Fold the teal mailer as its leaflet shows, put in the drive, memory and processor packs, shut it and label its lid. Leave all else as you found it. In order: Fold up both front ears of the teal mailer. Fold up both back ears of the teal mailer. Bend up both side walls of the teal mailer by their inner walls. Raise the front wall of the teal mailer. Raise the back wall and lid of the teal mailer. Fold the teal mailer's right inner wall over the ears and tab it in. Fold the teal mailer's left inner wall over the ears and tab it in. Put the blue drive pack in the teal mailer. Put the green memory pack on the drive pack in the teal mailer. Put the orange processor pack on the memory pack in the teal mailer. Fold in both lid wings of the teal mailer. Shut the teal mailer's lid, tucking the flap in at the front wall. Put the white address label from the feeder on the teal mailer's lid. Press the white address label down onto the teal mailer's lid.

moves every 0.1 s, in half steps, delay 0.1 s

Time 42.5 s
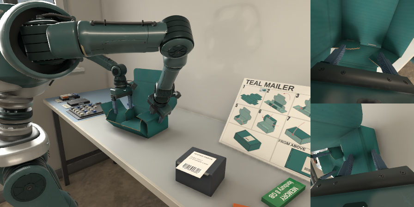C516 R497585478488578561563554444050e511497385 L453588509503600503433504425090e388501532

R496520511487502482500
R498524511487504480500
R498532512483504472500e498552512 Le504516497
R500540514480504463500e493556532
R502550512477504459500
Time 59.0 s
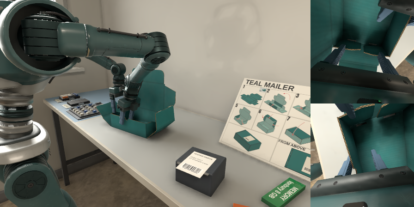C516 R460588485477596515564503576050e500500416 L450587509500600499437500423091e386501533

R549392478494528511500e533442440
R567410466492538515500e533456428
R583426460491548518500e531462416
R596444454489558520500
R601462451488562524500
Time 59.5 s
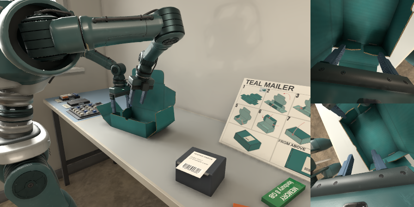C516 R478564476471594519587518547050e509488396 L450587509500600499437500422091e386501533

R605476450489564528500
R610484453491566532500e511510419
R607494460494566537500e507520430
R604504466497566543500e505536442
R597520476502564548500e501548455
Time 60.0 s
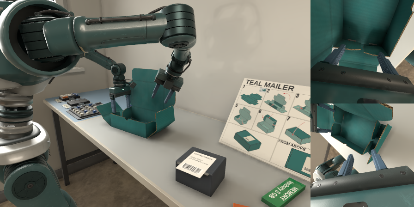C516 R503559465459585532589545495050e512491378 L450587509500600499437500422091e386501533

R590538481504562550500e500558474
R581562486508554545500e496578487
R567584491506544537500e488600498
R536608498504526524500e480604512
R503612508501510508500
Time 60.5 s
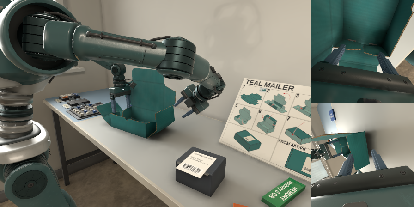C516 R524573461450564558553576462050e511509372 L450587509500600499437500422091e386501533

R475584522500502500500
R467548532
R476520524
hold
hold
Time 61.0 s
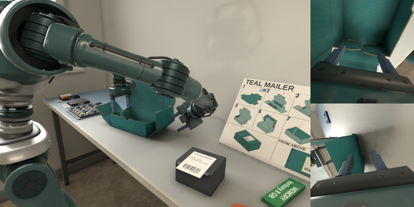C516 R518588465450563559551577462050e507522376 L450587509500600499437500422091e386501533

hold
hold
hold
R505504503
R505506505
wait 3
